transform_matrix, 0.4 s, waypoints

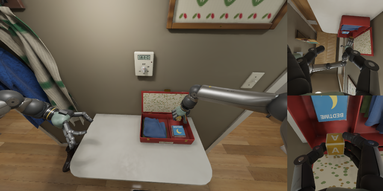R 623 -245 115, 26 0 -97, -1 100 0, 36, tips 0 -27 145, 23 25 146, 0 27 147, -23 26 146. L 411 319 278, 1 -82 -57, 100 0 1, 49, tips 0 34 145, 23 -103 129, 0 -32 147, -23 -102 129. Base. Camera 140 5 723, 77 4 -64, 5 -100 0
right matrix: -0.966 -0.009 0.257 0.623 -0.008 1.000 0.004 -0.245 -0.257 0.001 -0.966 0.115; gripper: 0.036; thumb: 0.000 -0.027 0.145; index: 0.023 0.025 0.146; middle: 0.000 0.027 0.147; ring: -0.023 0.026 0.146
left matrix: 0.003 1.000 0.006 0.411 0.573 0.003 -0.820 0.319 -0.820 0.006 -0.573 0.278; gripper: 0.049; thumb: 0.000 0.034 0.145; index: 0.023 -0.103 0.129; middle: 0.000 -0.032 0.147; ring: -0.023 -0.102 0.129
base: 0.000 0.000 0.000

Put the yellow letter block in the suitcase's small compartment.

right matrix: -0.966 -0.002 0.259 0.635 -0.002 1.000 0.001 -0.250 -0.259 0.001 -0.966 0.079; gripper: 0.021; thumb: 0.000 -0.018 0.142; index: 0.023 0.021 0.145; middle: 0.000 0.021 0.145; ring: -0.023 0.021 0.145
left matrix: 0.004 1.000 0.006 0.411 0.572 0.003 -0.820 0.319 -0.820 0.006 -0.572 0.278; middle: 0.000 -0.033 0.147; ring: -0.023 -0.103 0.129
